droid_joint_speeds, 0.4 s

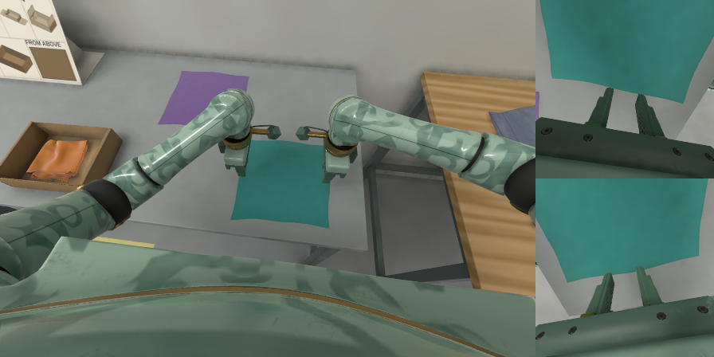R joints 63 29 -84 95 92 -100 6, 428 -115 851, -1 0 -100, 100 2 -1, 34. L joints 35 18 -47 97 83 -132 7, 421 114 851, 0 0 -100, -100 -1 0, 34. Torso joints 383. Base. Head 7 63. Camera 114 8 1399, 45 5 -89, 12 -99 0

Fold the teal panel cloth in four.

[-0.13, -0.07, -0.01, -0.20, -0.20, 0.17, -0.17, 0.69, -0.07, -0.05, -0.02, -0.21, -0.32, 0.33, -0.31, 0.69, 0.001, 0.000, 0.000, 0.000, 0.00, 0.00]
